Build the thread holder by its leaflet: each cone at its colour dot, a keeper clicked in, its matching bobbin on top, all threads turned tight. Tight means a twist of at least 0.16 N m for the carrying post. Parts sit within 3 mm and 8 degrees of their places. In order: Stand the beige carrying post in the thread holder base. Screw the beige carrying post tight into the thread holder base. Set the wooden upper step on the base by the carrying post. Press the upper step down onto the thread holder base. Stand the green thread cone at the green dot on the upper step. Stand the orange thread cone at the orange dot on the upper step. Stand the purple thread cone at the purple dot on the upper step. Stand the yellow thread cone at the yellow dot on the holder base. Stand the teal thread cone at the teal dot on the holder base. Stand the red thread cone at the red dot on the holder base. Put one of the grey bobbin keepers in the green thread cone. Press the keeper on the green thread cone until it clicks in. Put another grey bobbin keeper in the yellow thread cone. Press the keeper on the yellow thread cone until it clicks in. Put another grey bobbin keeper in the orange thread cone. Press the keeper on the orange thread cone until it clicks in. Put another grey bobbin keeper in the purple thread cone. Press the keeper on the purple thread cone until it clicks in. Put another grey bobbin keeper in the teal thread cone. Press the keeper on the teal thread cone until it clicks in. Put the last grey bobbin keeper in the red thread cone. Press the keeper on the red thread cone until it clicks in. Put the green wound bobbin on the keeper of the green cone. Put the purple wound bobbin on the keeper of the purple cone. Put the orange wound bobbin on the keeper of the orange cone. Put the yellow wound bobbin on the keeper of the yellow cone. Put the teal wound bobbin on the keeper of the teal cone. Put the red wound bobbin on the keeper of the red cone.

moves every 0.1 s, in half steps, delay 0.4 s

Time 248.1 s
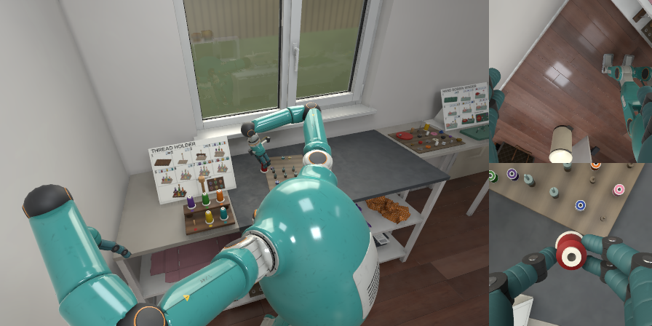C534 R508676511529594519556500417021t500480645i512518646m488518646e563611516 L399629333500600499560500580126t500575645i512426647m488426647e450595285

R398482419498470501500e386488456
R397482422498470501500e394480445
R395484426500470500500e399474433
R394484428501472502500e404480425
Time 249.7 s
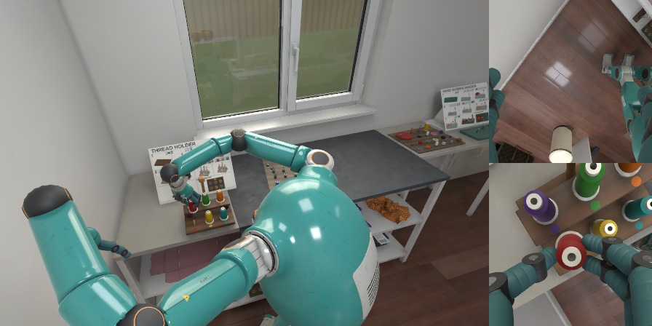C534 R425680449510594533597497478021t500480645i512518646m488518646e481618468 L399629333500600499560500580126t500575645i512426647m488426647e450595285

hold
hold
R504502500497500499500
R508504498493500499500
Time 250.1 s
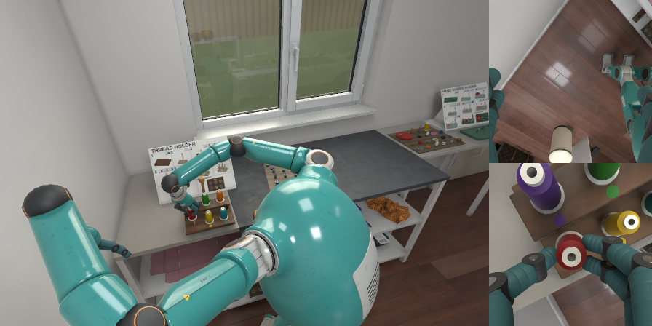C534 R423691448508594533598498481021t500480645i512518646m488518646e480622467 L399629333500600500560500580126t500575645i512426647m488426647e450594285

R505506497
R502508499
R500512500
R500512500
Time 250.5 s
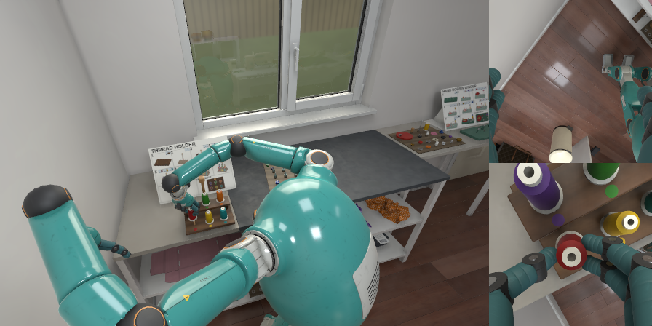C534 R423692448508594532598498481021t500480645i512518646m488518646e481623468 L399629333500600500560500580126t500575645i512426647m488426647e450594285

R500512500
R500512500t500514495i500487495
R500512500
R500510500
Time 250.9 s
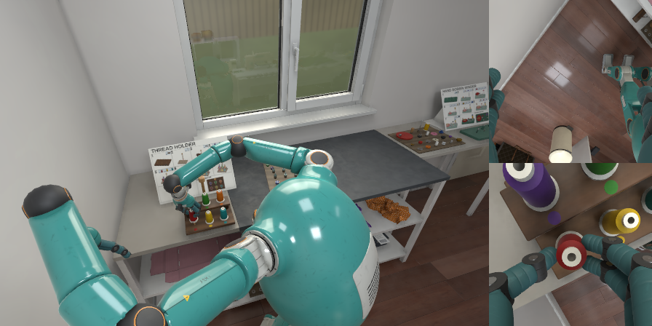C534 R424694448508595530598497481021t500480645i512518646m488518646e481624469 L399629333500600500560500580126t500575645i512426647m488426647e450594285

R500510500
R500512500
R500512500
R500512500
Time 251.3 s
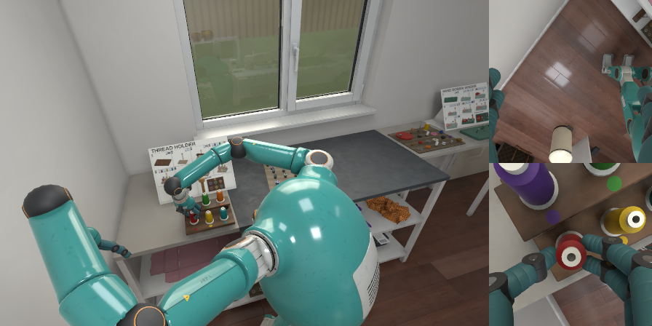C534 R424696448508595530598497481021t500480645i512518646m488518646e481625469 L399629333500600500560500580126t500575645i512426647m488426647e450594285

R500512500
R500510500
R500508500
R500508500
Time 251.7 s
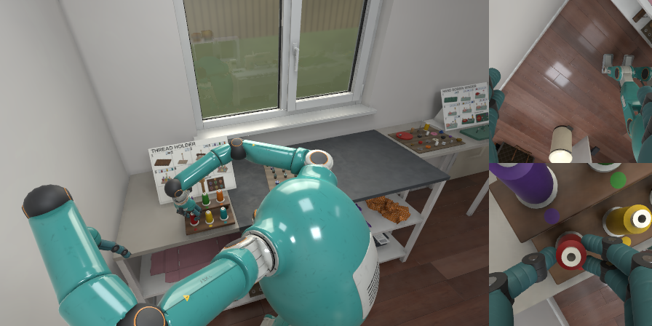C534 R424699448508595530598497481021t500480645i512518646m488518646e481627469 L399629333500600500560500580126t500575645i512426647m488426647e450594285

R500508500
R500506500
R500508500
R500500500
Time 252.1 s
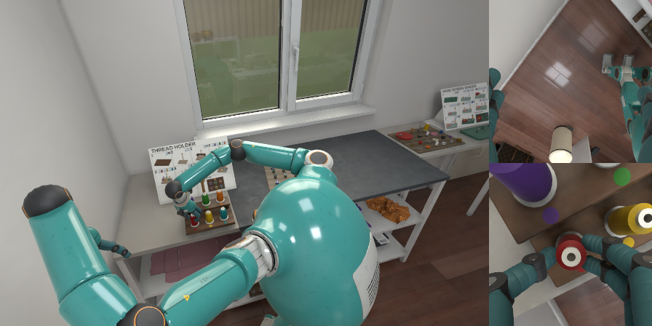C534 R424701448508595530598497481021t500480645i512518646m488518646e480628469 L399629333500600500560500580126t500575645i512426647m488426647e450594285

hold
hold
hold
hold
hold
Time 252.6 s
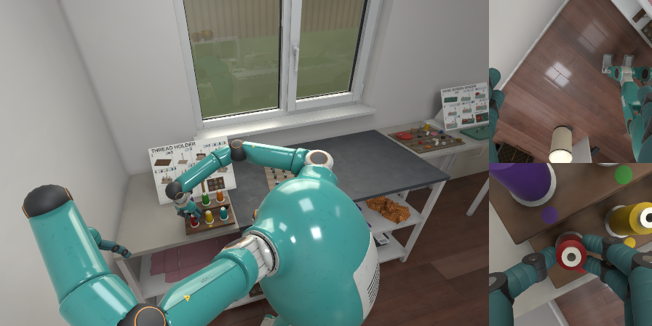C534 R424702448508595530598498481021t500480645i512518646m488518646e480629469 L399629333500600500560500580126t500575645i512426647m488426647e450594285

R500502500t500513496i500489496m500490497
Rt500506498i500495498m500496499
Rt500499500i500501500m500501500
R500496500t500498500i500502500m500502500
R500480500t500497500i500502500m500503500
R502460503498500501500t500497500i500503500m500504500
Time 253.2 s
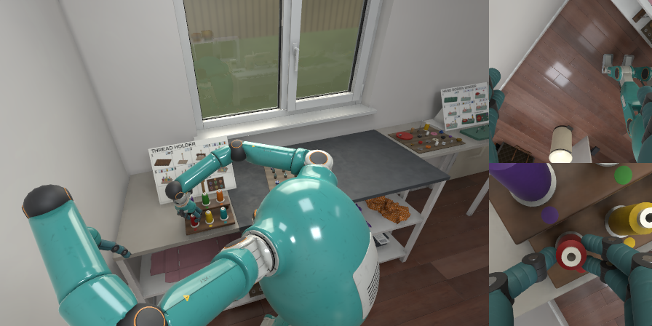C534 R424702448508595530598498481021t500480645i512518646m488518646e480629469 L399629333500600500560500580126t500575645i512426647m488426647e450594285

R513434511498504501500t500492500i500509500m500509500
R528414521497510504500m500508500
R551414538496512505500m500506500e546438566
R572428556496516505500i500503500
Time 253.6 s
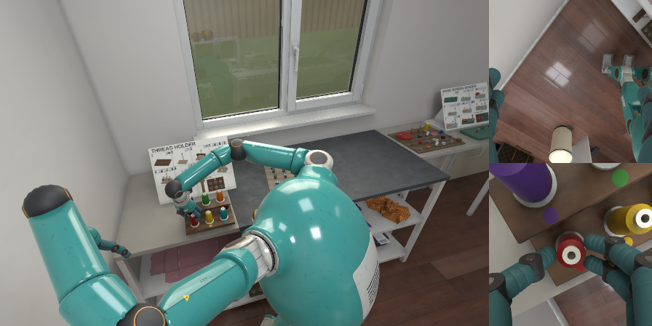C534 R424699448508595530598498481027t500477645i512521646m488520646e481628469 L399629333500600500560500580126t500575645i512426647m488426647e450595285

R588450568496520505500
R597466572496522505500m500501500
R601480574494522506500e600476589
R601490574494524506500
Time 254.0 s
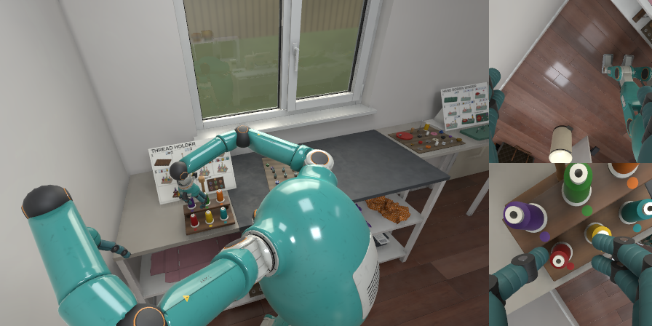C534 R432682454507596527597500475042t500470645i512529647m488529646e486618478 L399629333500600500560500580126t500575645i512426647m488426647e450594285

R601498574494526506500
R602504576494528506500
R602506576492530507500
R601510574492530507500e632500541
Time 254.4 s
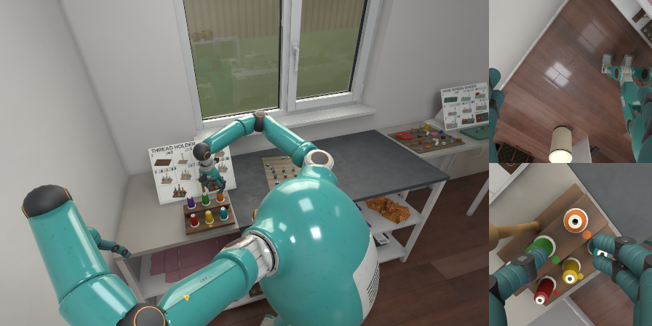C534 R453675469505597523591504460043t500469645i512530647m488530646e505610498 L399629333500600500560500580126t500575645i512426647m488426647e450594285

R599514575491528505500
R598514574491528505500
R600516573493528504500
R600518573493528504500
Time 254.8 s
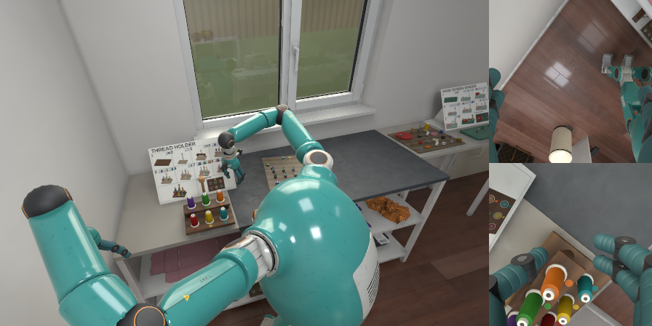C534 R475676485504599517580507441043t500469645i512530647m488530646e532611513 L399629333500600500560500580126t500575645i512426647m488426647e450594285

R599520575493528504500
R598522574493528504500
R598524574495526503500
R598526574494524501500
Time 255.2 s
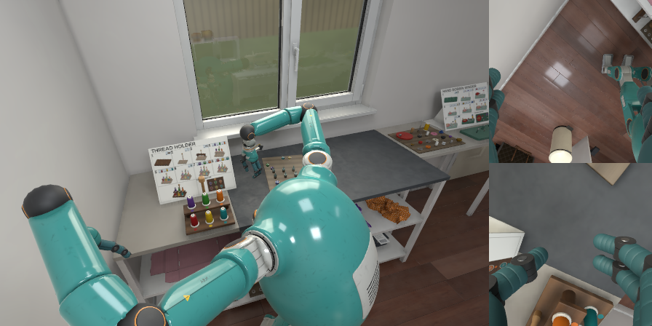C534 R496679501503599510566506425043t500469645i512530647m488530646e562612517 L399629333500600500560500580126t500575645i512426647m488426647e450595285

R597532572494520501500
R593538569495518503500
R588548563497516502500
R577554556497514499500
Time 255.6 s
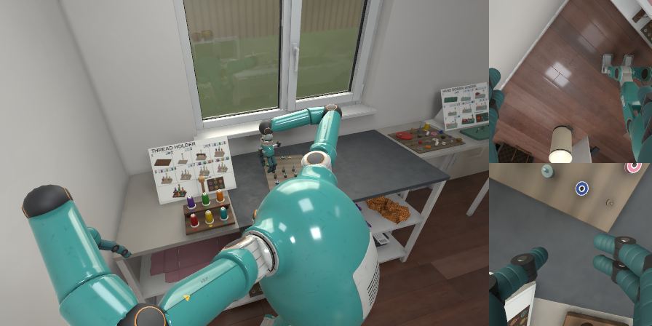C534 R518684517501600505549503413043t500469645i512530647m488530646e587613510 L399629333500600500560500580126t500575645i512426647m488426647e450595285

R551552538499510498500
R528544521500506500500
R511526508
hold
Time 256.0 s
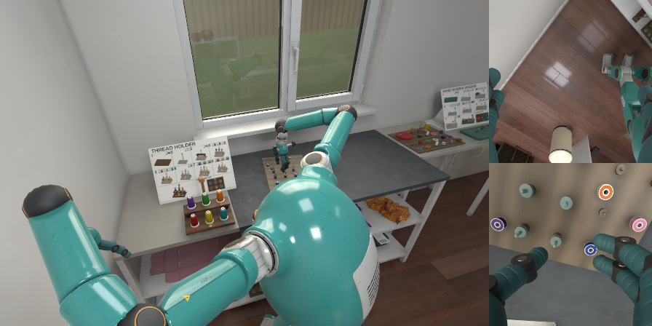C534 R537693531500600500538500407043t500469645i512530647m488530646e601611502 L399629333500600500560500580126t500575645i512426647m488426647e450595285

R499502498
hold
Rt500503500i500496500m500496500
R502510499t500504500i500495500
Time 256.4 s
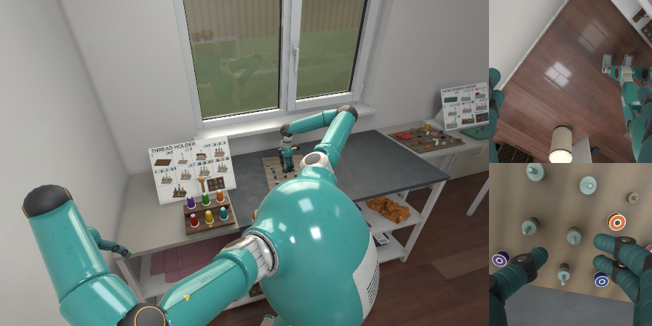C534 R543701535500600500534500406043t500469645i512530647m488530646e602612502 L399629333500600500560500580126t500575645i512426647m488426647e450595285

R504522495i500495500m500496500
R503532496500502500500t500504500i500495500m500496500
R502536499t500504500m500496500
R500532500t500502500m500498500
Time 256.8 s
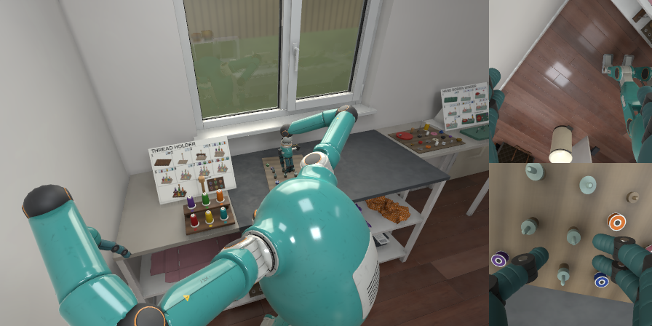C534 R543701535500600500534500406040t500471645i512528647m488528646e602612502 L399629333500600500560500580126t500575645i512426647m488426647e450595285

R500524500t500507499i500494499m500495499
R500514500t500502500i500498500m500498500
Rt500508498i500494498m500494499
Rt500498501i500502501m500501501
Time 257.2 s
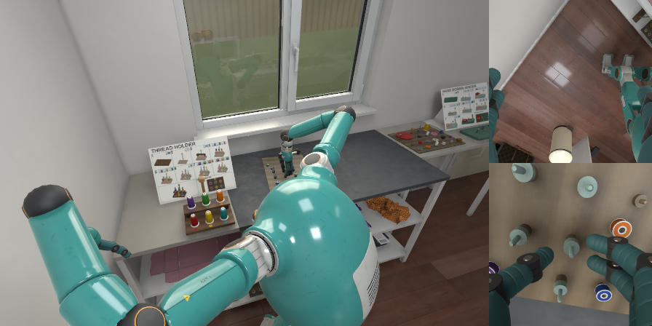C534 R543707534500600500533500406031t500475645i512523646m488524646e600612503 L399629333500600500560500580126t500575645i512426647m488426647e450595285

Ri500503501
Rt500501501i500498501m500498501
Ri500495500m500495500
Rt500505500
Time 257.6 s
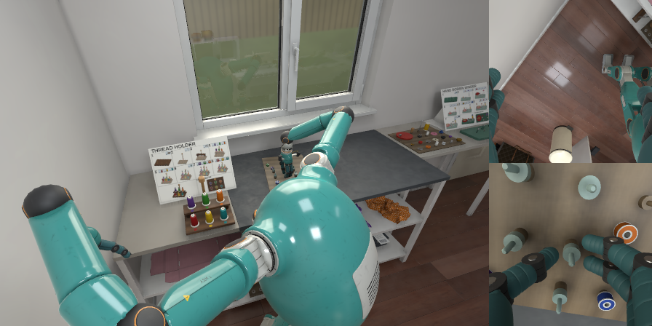C534 R543711534500600500533500406020t500481644i512518645m488519646e599613504 L399629333500600500560500580126t500575645i512426647m488426647e450595285

Rt500504500i500495500m500495500
Rt500504500i500495500m500495500
Rt500504500i500495500m500495500
Rt500504500i500495500m500495500
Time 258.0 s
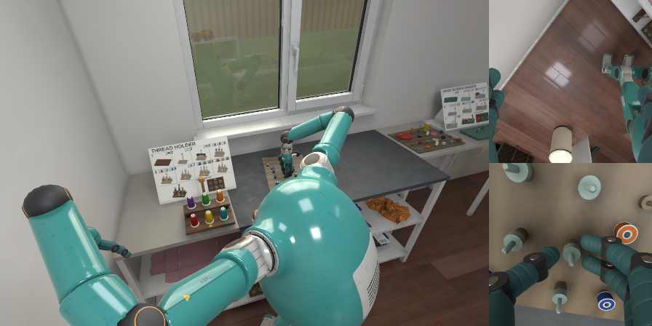C534 R543711534500600500533500406019t500482645i512517647m488517647e599613504 L399629333500600500560500580126t500575645i512426647m488426647e450595285

Rt500499500i500499500m500495500
Rt500503499i500497499m500498499
Rt500508496i500494497m500495497
R500498500t500511496i500493497m500495497
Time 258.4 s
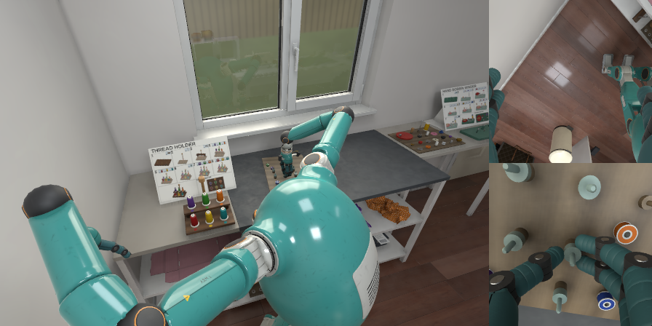C534 R543711534500600500533500406010t500486646i512512647m488512647e599613504 L399629333500600500560500580126t500575645i512426647m488426647e450595285

R500480500t500509496
R494458497500498500500i500493497m500495498
R473438485500494500500t500508497m500494498
R451426470500490500500
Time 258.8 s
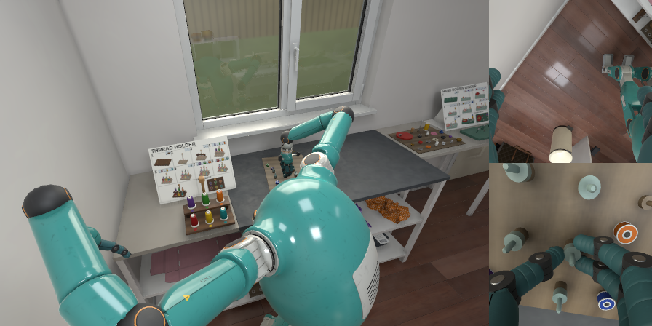C534 R543711534500600500533500406007t500486645i512511647m488511646e599613504 L399629333500600500560500580126t500575645i512426647m488426647e450595285

R430424456499486498500t500509497i500492497m500493498
R415428449497482499500t500510496i500491497m500492497
R407434444497478499500t500512495i500490496
R406438442499476498500e437500535
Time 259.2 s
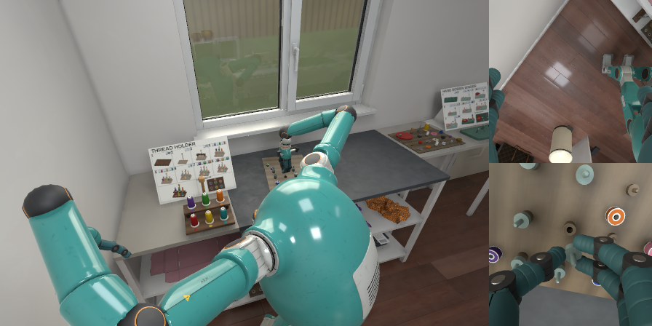C534 R541702533500600500535500406006t500487645i512511646m488511646e601612503 L399629333500600500560500580126t500575645i512426647m488426647e450595285

R403438441499474498500
R402438442497472499500
R405446440497470499500
R403444441498468501500e401484520
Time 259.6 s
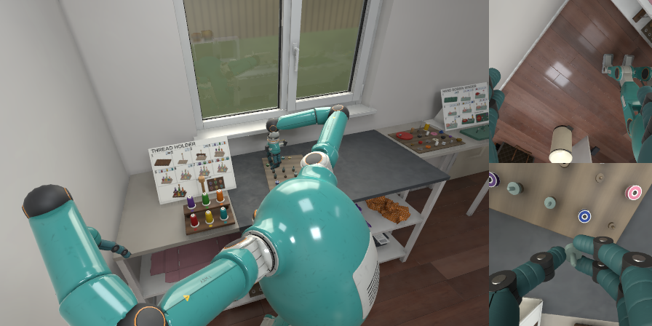C534 R521685521501600499549499413006t500488645i512511647m488510646e594612507 L399629333500600499560500580126t500575645i512426647m488426647e450595285

R403444441497468499500
R401444441499468498500
R400448439500468500500
R400452439500468500500
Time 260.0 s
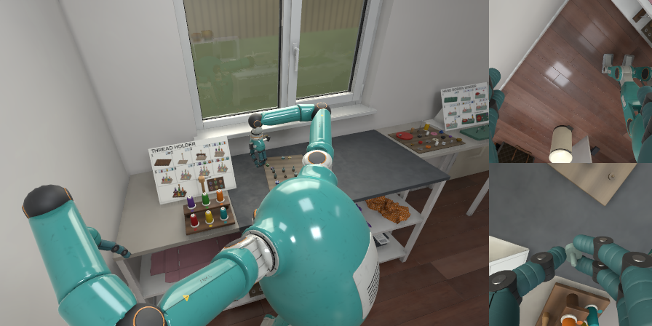C534 R503674510502600499564498423006t500488645i512511647m488510646e576611514 L399629333500600499560500580126t500575645i512426647m488426647e450594285

R397458438499470498500e382482476
R396466436497470499500e383480467
R393476436498472501500e382486456
R393492436500474500500e388496450
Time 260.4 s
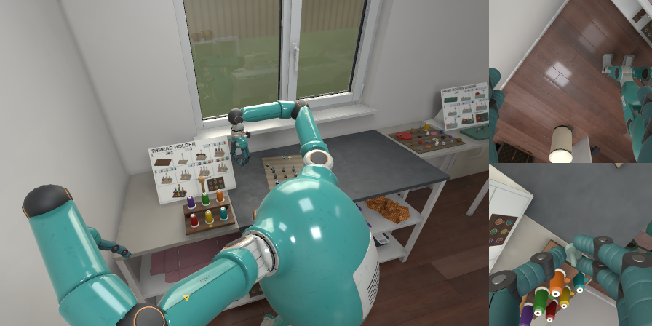C534 R479661495503600499582497444006t500488645i512511647m488510646e552607516 L399629333500600499560500580126t500575645i512426647m488426647e450594285

R397516438500476500500
R406544442500478500500
R430576456500480500500
R455592472501484502500e455546481
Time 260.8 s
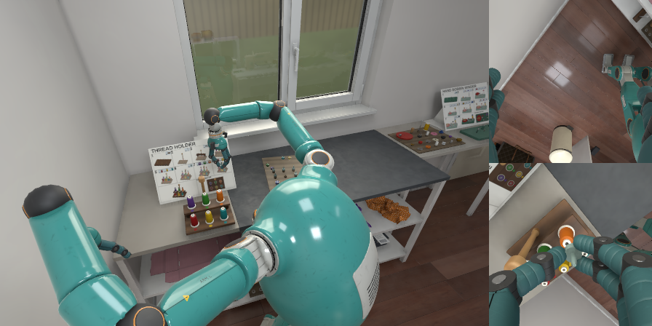C534 R456654482505600498593495463006t500488645i512511647m488510646e526604509 L399629333500600499560500580126t500575645i512426647m488426647e450594285

R478584489499490503500e479538496
R492560498499494503500
R497530499
R501512497
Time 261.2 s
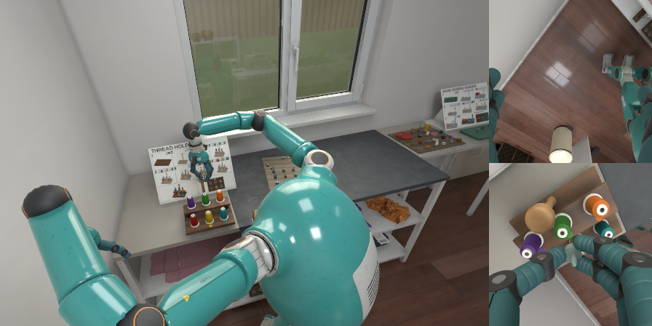C534 R438665470506600499597494478006t500488645i512511647m488510646e506609498 L399629333500600499560500580126t500575645i512426647m488426647e450595285

hold
R501500502
hold
hold
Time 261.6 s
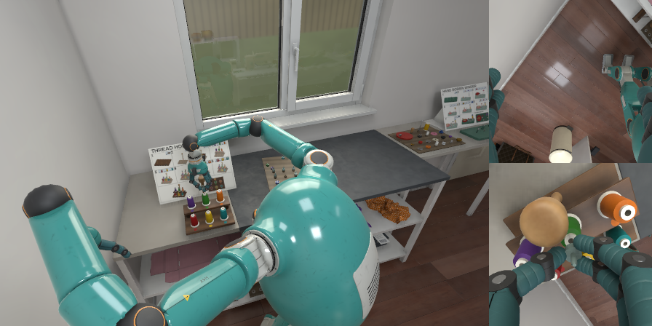C534 R436676470505600499598495482006t500488645i512511647m488510646e502616497 L399629333500600500560500580126t500575645i512426647m488426647e450594285

R500502500
R501506502
R499510503
R499512503
R500512500
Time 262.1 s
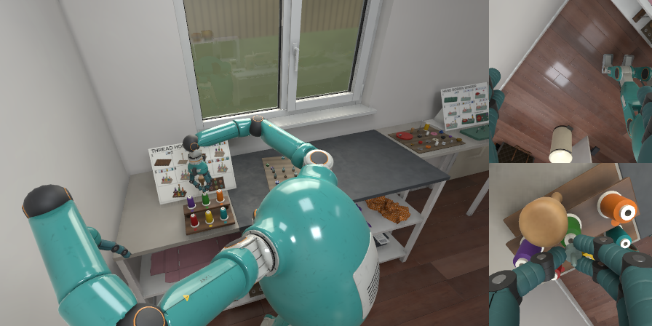C534 R436676470505600499598495482006t500488645i512511647m488510646e503616498 L399629333500600500560500580126t500575645i512426647m488426647e450594285

R502512499
R500512500
R500512500
R500510500
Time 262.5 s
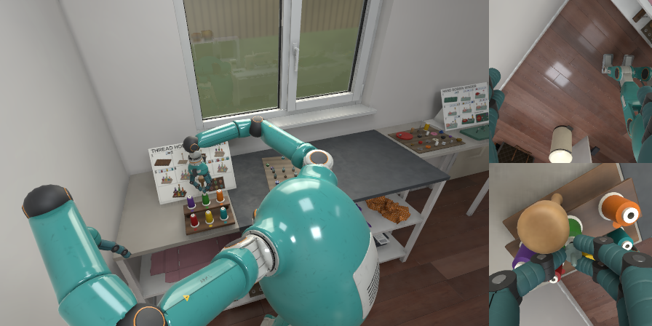C534 R436678470505600499598495482006t500488645i512511647m488510646e503617498 L399629333500600500560500580126t500575645i512426647m488426647e450594285

R500510500
hold
hold
hold
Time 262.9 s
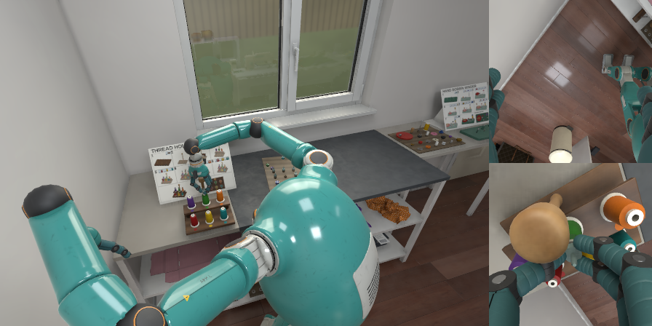C534 R436681470505600499598495482006t500488645i512511647m488510646e503618498 L399629333500600500560500580126t500575645i512426647m488426647e450594285

Rt500506498i500494498m500495498
Rt500501500i500499500m500499500
Rt500499500i500501500m500501500
Rt500498500i500503500m500503500
Rt500497500m500503500
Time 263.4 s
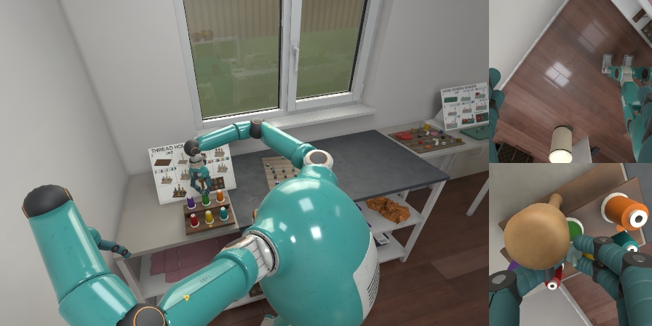C534 R436682470505600499598495482006t500488645i512511647m488510646e502619498 L399629333500600500560500580126t500575645i512426647m488426647e450594285

Ri500502500
hold
Rt500501500
R500496500
R500490500500500504500i500502500m500501500
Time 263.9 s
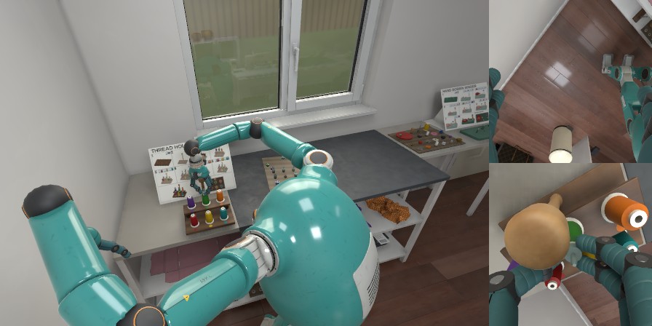C534 R436682470505600499598495482011t500485645i512513647m488513647e502619498 L399629333500600500560500580126t500575645i512426647m488426647e450594285

R498484501501500506500t500499500
R498484501501500506500m500501500
R498488501501500506500m500501500
hold
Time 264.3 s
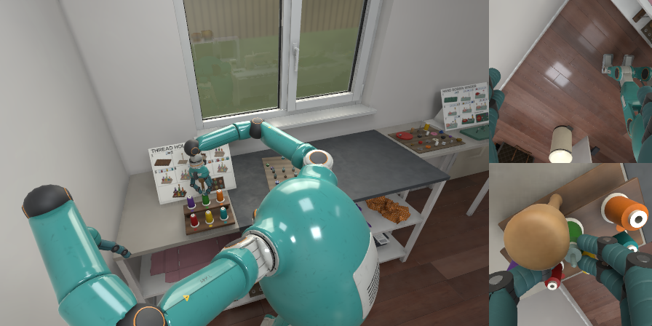C534 R437682470505600499598495482013t500484645i512514647m488514647e502619498 L399629333500600500560500580126t500575645i512426647m488426647e450594285

hold
hold
Rt500505500i500494500m500494500
R501502497
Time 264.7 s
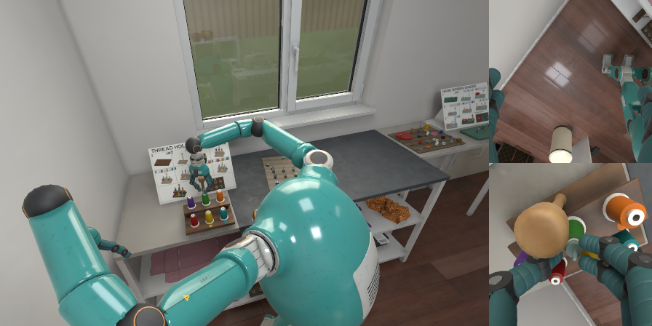C534 R436679470501600500598499482015t500484645i512516647m488515647e504617499 L399629333500600500560500580126t500575645i512426647m488426647e450594285

Rt500505500i500494500m500494500
Rt500505500i500494500m500494500
R500502500t500505500i500494500m500494500
Rt500505500i500494499
R500504500t500502498i500497498m500497498
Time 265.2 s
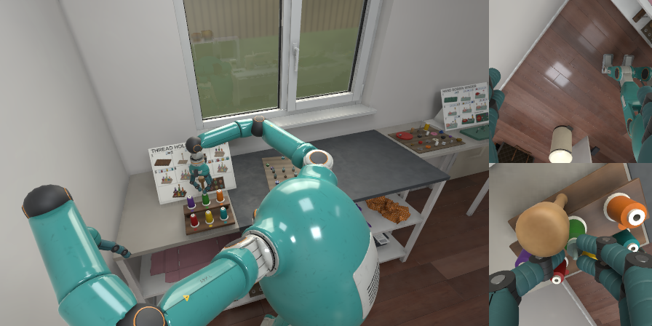C534 R436679470500600500598500482008t500487645i512512647m488512647e504617500 L399629333500600500560500580126t500575645i512426647m488426647e450594285

R500508500t500507496i500493496m500494496
R498512501t500512494i500490495m500490495
R498512501t500513494i500489495m500489495
R498514501
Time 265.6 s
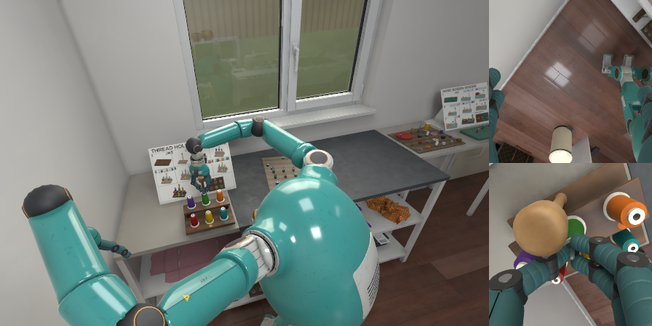C534 R436679470500600500598500482000t500491646i512508648m488507648e504617500 L399629333500600500560500580126t500575645i512426647m488426647e450594285

R498516501
R498518501
R498520501
R499520503
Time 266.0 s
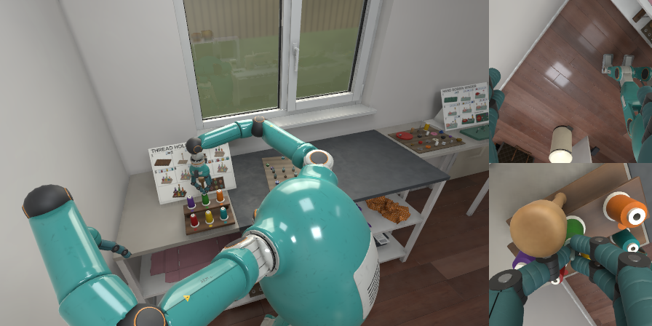C534 R436679470500600500598500482000t500492645i512508647m488507647e504618500 L399629333500600500560500580126t500575645i512426647m488426647e450594285

R498502501
hold
L498500501
R498502501
hold
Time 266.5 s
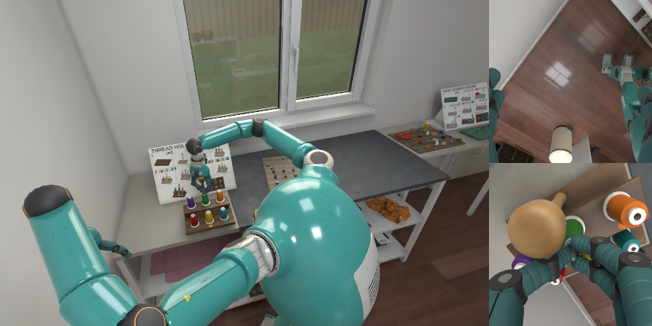C534 R436680470500600500598500482000t500493644i512508647m488508647e504618500 L399629333500600500560500580126t500575645i512426647m488426647e450594285

hold
hold
R499504503t500505496i500493496m500494496
Rt500494500i500504499m500505499
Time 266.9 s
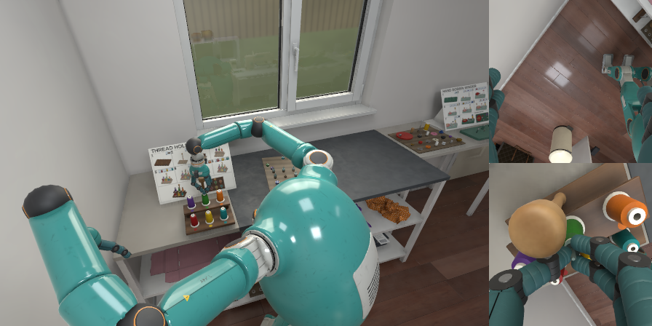C534 R436680470500600500598500482000t500493644i512508647m488508647e504618500 L399629333500600500560500580126t500575645i512426647m488426647e450594285

R498502501t500485502i500512500m500513500
R498500501t500484502i500514501m500514501
R500494500
R500480500t500496500i500505500
R500464500
R503446501500502500500
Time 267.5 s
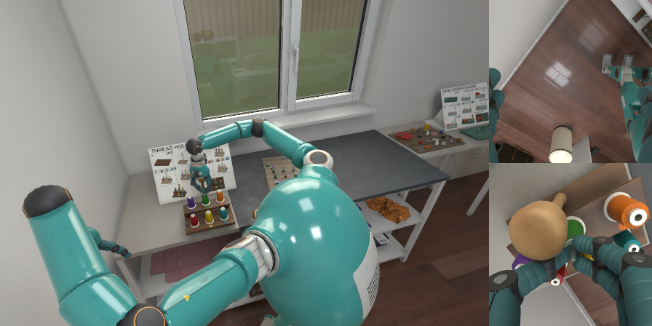C534 R436680470500600500598500482008t500487644i512512646m488512646e504618500 L399629333500600500560500580126t500575645i512426647m488426647e450594285

R508434507500504500500
R529424523500510500500e534456511
R555424541499514498500
R580444558499518498500
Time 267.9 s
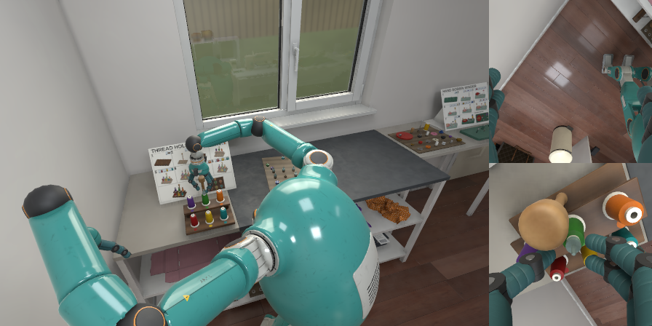C534 R436676470500600500598500482028t500477646i512522647m488522647e505616499 L399629333500600500560500580126t500575645i512426647m488426647e450594285

R597474572500522500500
R603500578500526500500e613496552
R604516580499528498500e617500542
R603526578499530498500
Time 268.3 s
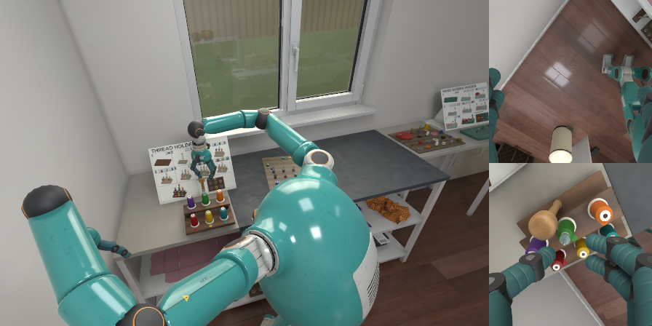C534 R442660475500600500597500476028t500477645i512522647m488522647e511608502 L399629333500600500560500580126t500575645i512426647m488426647e450594285

R602530576499532498500
R602540576499532498500
R599542575500532500500
R600544573500534500500
